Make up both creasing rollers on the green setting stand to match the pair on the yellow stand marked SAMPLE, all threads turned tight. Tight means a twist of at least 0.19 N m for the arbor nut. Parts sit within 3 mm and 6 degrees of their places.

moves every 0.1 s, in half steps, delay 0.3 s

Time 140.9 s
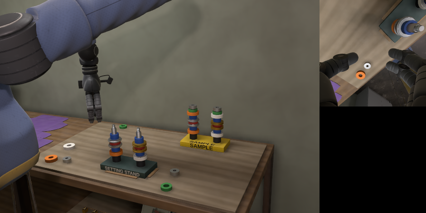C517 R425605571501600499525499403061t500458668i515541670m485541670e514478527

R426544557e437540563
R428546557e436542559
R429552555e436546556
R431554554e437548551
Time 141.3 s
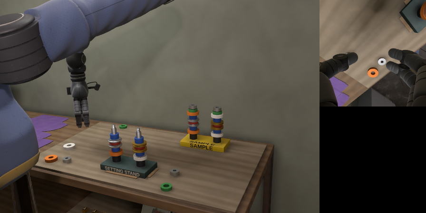C517 R409615584500600499525499403061t500457668i515541670m485541670e499485543

R433558554e438550547
R443560544e447550539
R463554528
R478538514
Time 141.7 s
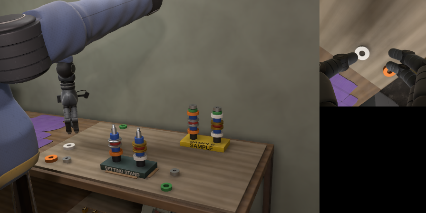C517 R394627596500600499525499403061t500457668i515541670m485541670e483495556

hold
hold
hold
hold
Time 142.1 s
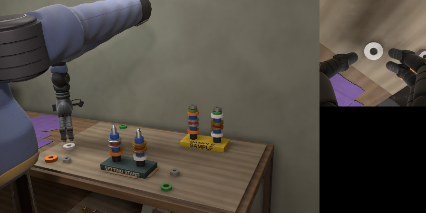C517 R389635601500600499525499403061t500457668i515541670m485541670e477501560

R496514499
R495528497
R495540497
R498542498
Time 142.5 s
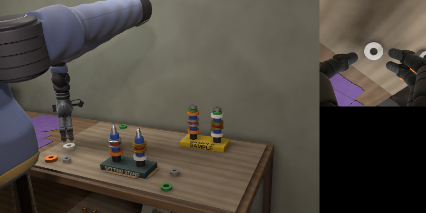C517 R389636601500600500525500403061t500457668i515541670m485541670e477502560

R497536496
R498524498t500502498i500495494m500496494
R498516498t500512490i500488490m500488490
R498514498i500489492m500489492
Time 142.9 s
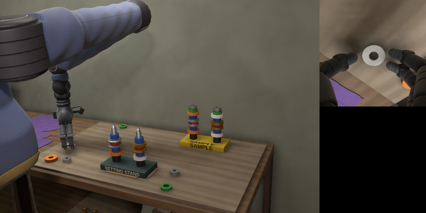C517 R388645600500600500525500403061t500457668i515541670m485541670e476509561

R498516498i500497496m500497496
R498512498t500501503i500502501m500503501
R497510496t500502506i500497500m500498500
Rt500509504i500492498m500492498
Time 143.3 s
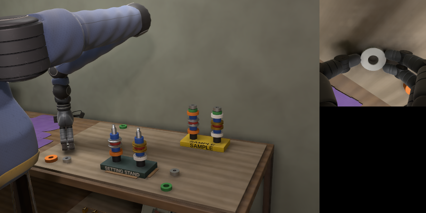C517 R388649600500600500525500403044t500465660i515532661m485532661e476511561

R498510492498500500500t500512501i500490497m500490497
Rt500513498i500487494m500487494
Rt500515492i500488495m500488495
Rt500515489i500488495
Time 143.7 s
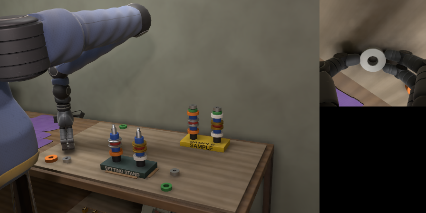C517 R388648601499600502524502403043t500465663i515530661m485530661e476511561

hold
Rt500514494
R499500496
R499496496
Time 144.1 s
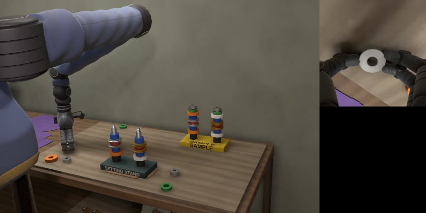C517 R388649600499600501525501403042t500465659i515529659m485529659e476512561

R500482498
R500462498e502472498
R512440489
R529424474
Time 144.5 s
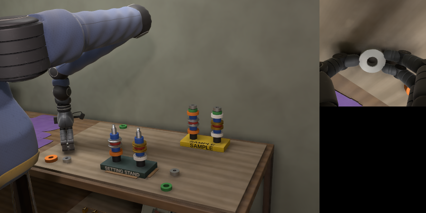C517 R388648600500600500525500403042t500465659i515529659m485529659e476511561

R550418462
R562422453
R568432450e571450447
R569436448e574448441
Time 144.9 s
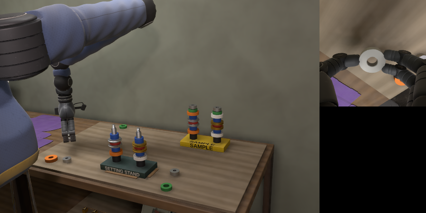C517 R395633595500600501525501403042t500465659i515529659m485529659e485499555

R571442445e575454436
R572444443
R574448443
R576450442
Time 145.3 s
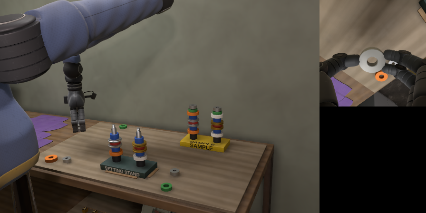C517 R411620584499600501525502403042t500465659i515529659m485529659e501488543

R576454442t500513496i500488495m500489495e572470419
R578454442e570470413
R578458442e570476409
R580460439e568482403
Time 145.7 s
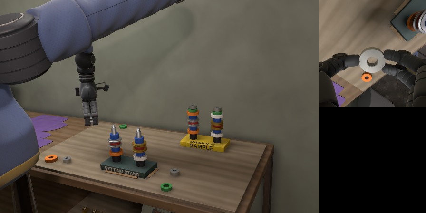C517 R428609572499600501525501403042t500465659i515529659m485529659e517481526

R582462439e567486397
R581466437e565492393
R581472437e562498390
R581478437e556504389
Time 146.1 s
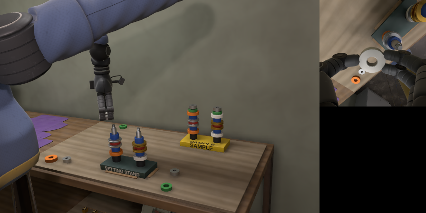C517 R446601559499600501525501403042t500465659i515529659m485529659e532476505

R580488439e552514390
R580502439e548526393
R566520450e538532415
R537534470e526534454
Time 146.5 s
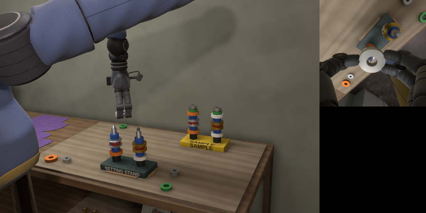C517 R465597546499600501525501403042t500465659i515529659m485529659e544476480

R514534487e513528485
Re505516497
hold
Rt500513497i500488494m500488494
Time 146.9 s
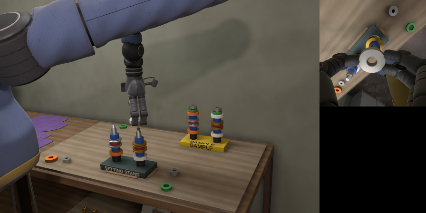C517 R475603539499600501525501403042t500465659i515529659m485529659e550483469

hold
hold
R501500496
R501504494
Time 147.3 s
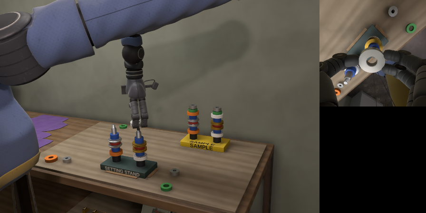C517 R475603538500600500525500403042t500464660i515529659m485528659e550483469

R501512496
R498522498
R498530498e503516504
R496534499t500512497i500490496m500490496
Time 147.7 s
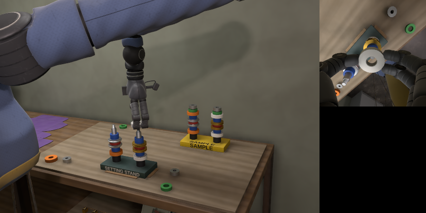C517 R476605538500600500525500403042t500464660i515528659m485528659e550484469

R496532499t500510497i500491496m500492496
R498530498500500500500t500507498i500494497m500494497
R498520498t500502499i500498499m500498499
Rt500499501i500501500m500501500
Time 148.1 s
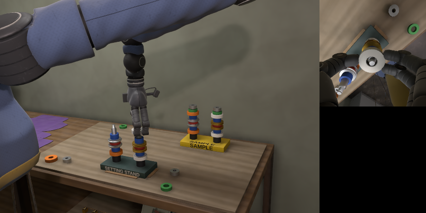C517 R475612538500600500525500403042t500464660i515529659m485528659e550487471

R498498498t500498503i500502500m500502500
Rt500498505i500503500m500503500
Rt500495507i500503501m500503500
Rt500497505
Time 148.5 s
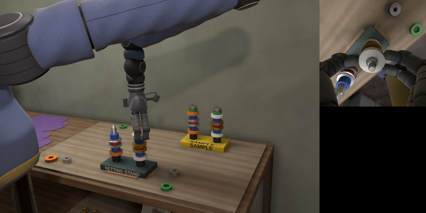C517 R476615538500600500525500403046t500462661i515530659m485530659e551489472

R496498499t500499500i500505505m500505505
Rt500501497
Ri500503504
R498492498t500501499i500503505m500504505
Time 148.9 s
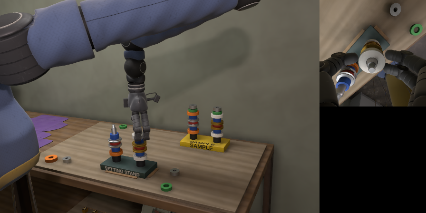C517 R476615538500600500525500403053t500458667i515534661m485534660e551489472

R496468501t500499503i500504506m500504506
R490442502t500499503
R467426509e487454507
R438424518e473446538
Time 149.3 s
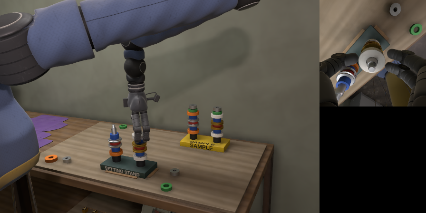C517 R475613538500600500525500403058t500459666i515540668m485540667e551488471

R414446529e461456573
R399472534e454470595
R393496535e450484606
R392510533e446496607
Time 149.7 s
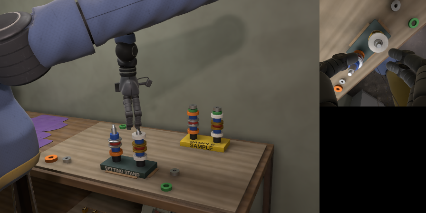C517 R464599541500600500525500403060t500458668i515541670m485541669e545477480

R396518533e443504603
R394524531e437512604
R396528531e432520601
R398532532e431526595
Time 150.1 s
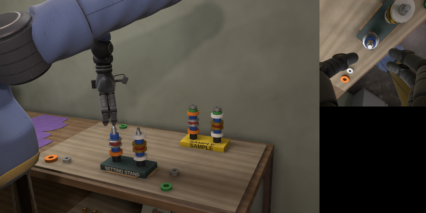C517 R441600549500600500524499403060t500458668i515541670m485541669e530474506

R398536532e428530592
R400540530e427534586
R402544532e425540582
R404546531e423544576
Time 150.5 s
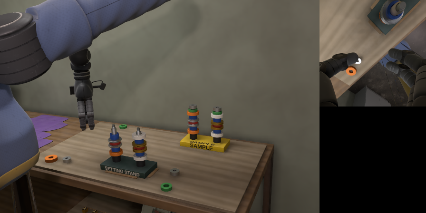C517 R419608556500600499525499403060t500458668i515541670m485541669e513478529

R404548529e419550573
R404552529e419550567
R408556528
R415560525
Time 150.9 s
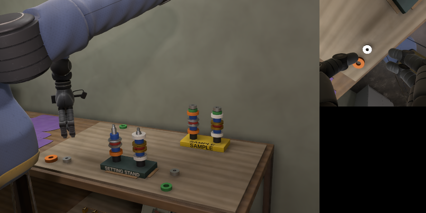C517 R398618563500600499525499403060t500458668i515541670m485541669e494486547

R434558519
R458550512
R481530506
R494508499
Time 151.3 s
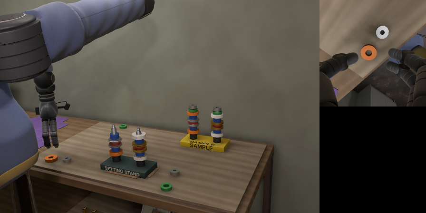C517 R380631568500600499525499403060t500458668i515541670m485541669e477498559

hold
hold
R498512500
R498528500
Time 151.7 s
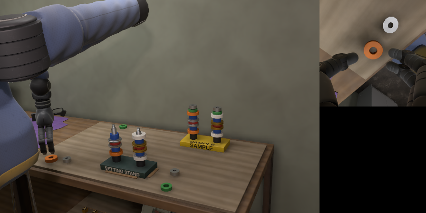C517 R378635569499600500525500403060t500458668i515541670m485541669e474501561

R498540500e491526506
R498544498e489526506
R497536496502500498500e495530505
R498524498t500502498i500496494m500496494e496528503
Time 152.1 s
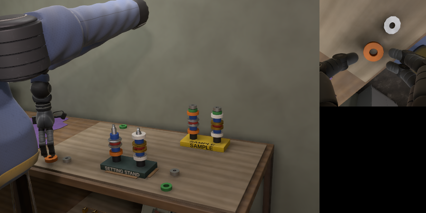C517 R378641570500600500525500403060t500458668i515541670m485541669e473505562

R498516498t500512491i500488491m500488491e500514502
R498514498t500510492i500495497m500496497
R498514498t500503498i500500502m500500502
R498514498t500504500i500497502m500497502
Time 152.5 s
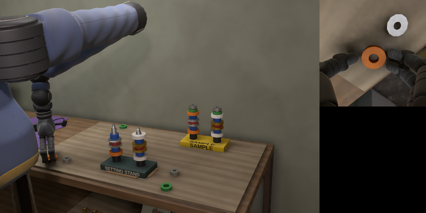C517 R378647570500600500524500403051t500462665i515535664m485535664e472509563

Rt500511498i500492500m500492500
R498512498t500512497i500491499m500491499
Rt500511495i500491497m500491497
Rt500511494i500491496m500491496
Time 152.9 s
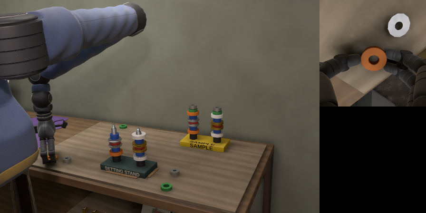C517 R378648569501600500525500403043t500467661i515533664m485533664e472510563

Rt500515491i500487492m500487492
hold
Rt500514493
hold
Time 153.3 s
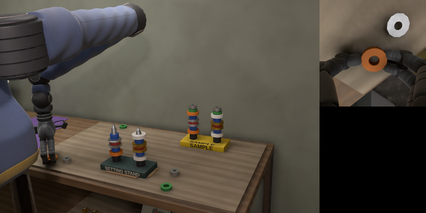C517 R378649569501600499525499403042t500469659i515533661m485532661e471511563

R498498500
R498490500
R496474501
R498454498
R507436495
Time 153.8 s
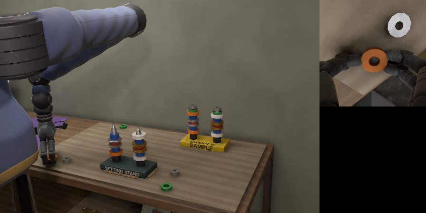C517 R378649569500600500525500403041t500469658i515533660m485532660e472511563

R521424492
R544422487e555438467
R564430481e571438455
R575434479
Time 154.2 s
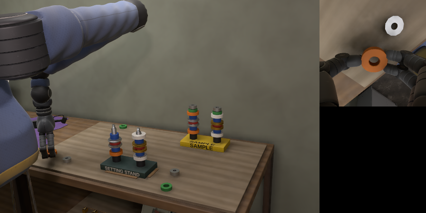C517 R379639569500600501525501403041t500469658i515533660m485532660e476502560

R579438478498500500500
R581442478
R583446477e584456430
R585448475e579460427
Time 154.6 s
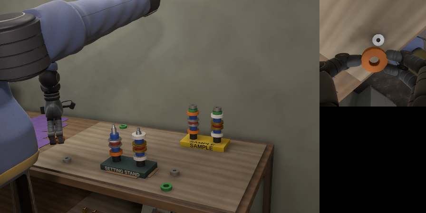C517 R394624565500600501525501403041t500469658i515533660m485532660e492489549

R585450475e578464421
R587454475e579470415
R589454474e578472409
R589458474e577478405
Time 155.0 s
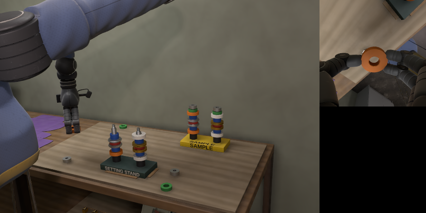C517 R413612560500600501525501403041t500469658i515533660m485532660e510480533

R591462474e572482402
R591470476e567490403
R583482475e562502410
R558504482e543512440
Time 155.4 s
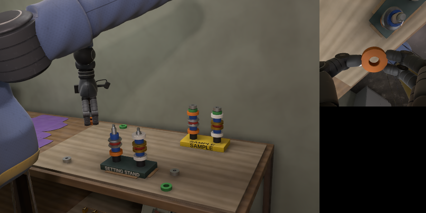C517 R433603555499600501525501403041t500469658i515533660m485532660e527474512

R533518489
R509516496
hold
R496498499
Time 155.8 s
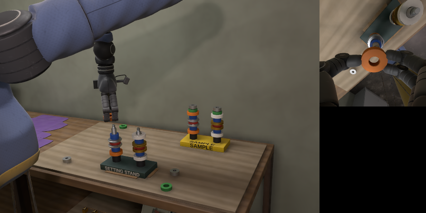C517 R449602551499600500525501403041t500469658i515533660m485532660e536476499

hold
hold
hold
R496512501
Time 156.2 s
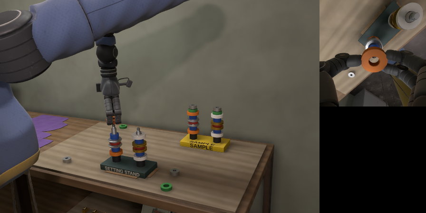C517 R450603551500600500525500403041t500469658i515533660m485532660e536476499

R496528501t500513495i500488497m500488497
R496534501t500512495i500489497m500489497
R498534498t500510496i500490498m500490498
R498534498t500508497i500492498m500492498
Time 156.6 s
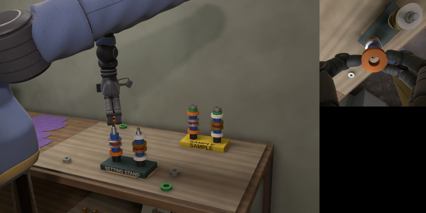C517 R450605551500600500525500403041t500469658i515533660m485532660e536479501

R498530500t500505498i500494499m500495499
R498518498t500502499i500498499m500498499
R498506498t500499500i500500499m500501500e502504498
Rt500498500i500502500m500502500
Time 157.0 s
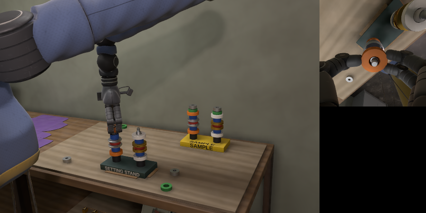C517 R450613551500600500525500403042t500469658i515533661m485533661e536484503

Rt500497501i500503503m500503502
Rt500497502i500503504m500504504
Rt500497503i500504505m500504504
Ri500501502m500501502
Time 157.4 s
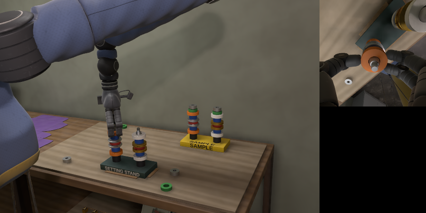C517 R450615551500600500525500403046t500466659i515535661m485534661e536484504

hold
R498484500t500499500
R498460500
R501436494t500499500
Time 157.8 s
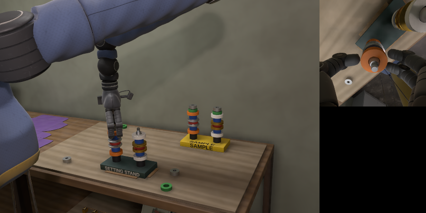C517 R450615551500600500525500403053t500463662i515538665m485538665e536484504

R509420486t500499502e515454450
R527424470t500502498i500498498m500498498e524458428
R549448450t500503499i500497499m500497499e540480404
R566474434t500501498i500497496m500497496e551506388
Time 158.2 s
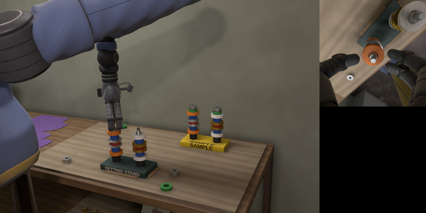C517 R451603550500600501524500403054t500462662i515538665m485538665e537477497

R574494428t500501500i500499500m500499500e554524381
R570512429t500504500i500496499m500497499e547534389
R566522432t500501499i500501500m500501500e543542389
R566532432t500501500i500498498m500498498e539550388
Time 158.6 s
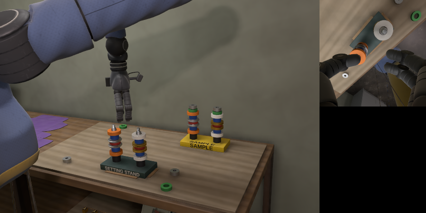C517 R465596537500600501525501403048t500464661i515535662m485534662e547476474

R564540432t500498499i500501498m500501498e533556389
R561548435t500500499i500500499m500500499e528564395
R559554437t500499498i500501499e524564393
R554562444t500499499e516560407
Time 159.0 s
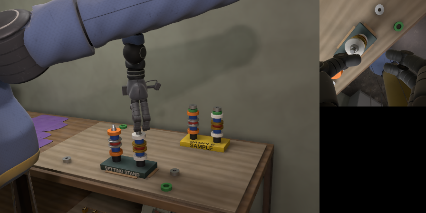C517 R481603522500600500525501403045t500466660i515533661m485533661e555486451

R549570450e510560418
R540578457e507558433
R530586466e505552452
R520582476e504542469
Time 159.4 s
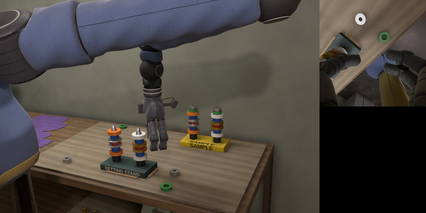C517 R494618510500600500525500403047t500464659i515534660m485534660e558499431

R509568486e502530489
R503544493e501520496
R498516498e501508494
hold
